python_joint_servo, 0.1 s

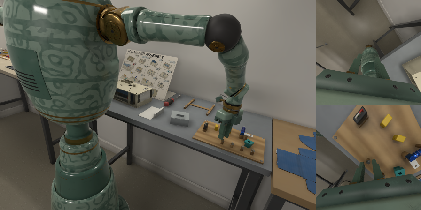R joints 20 95 -61 90 111 -55 -53, 260 -607 911, -1 0 -100, 87 -49 -1, 23. L joints 99 98 -113 138 104 -94 108, 254 387 1023, 0 0 -100, 61 -79 0, 38. Torso joints 428. Base. Camera -461 -666 1332, 80 43 -42, 50 -86 7
right.servo_j([0.356, 1.661, -1.061, 1.569, 1.943, -0.953, -0.917])
right.gripper.move(0.023)
left.servo_j([1.721, 1.710, -1.977, 2.415, 1.815, -1.638, 1.877])
left.gripper.move(0.038)
torso.move(0.428)
base.move(0.000, 0.000, 0.000)

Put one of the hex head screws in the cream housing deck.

right.servo_j([0.349, 1.645, -1.069, 1.554, 1.932, -0.932, -0.927])
base.move(0.000, 0.000, -0.001)
